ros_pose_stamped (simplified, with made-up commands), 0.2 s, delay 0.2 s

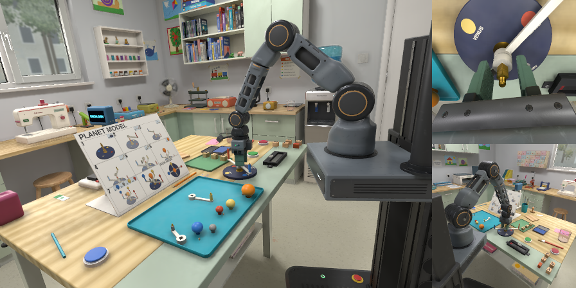R 438 -152 55, 0 0 -100, -19 -98 0, 38. Base. Camera 349 844 437, 18 -94 -28, -98 -17 -8
pose: {position: {x: 0.4381, y: -0.1519, z: 0.0553}, orientation: {x: -0.996, y: 0.095, z: -0.001, w: 0.001}}
gripper: {position: 0.0376}
base: {forward: 0.0000, left: 0.0000, turn_left: 0.000}

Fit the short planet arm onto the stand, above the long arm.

pose: {position: {x: 0.4534, y: -0.1306, z: 0.0992}, orientation: {x: -0.996, y: 0.094, z: -0.001, w: 0.001}}
gripper: {position: 0.0426}
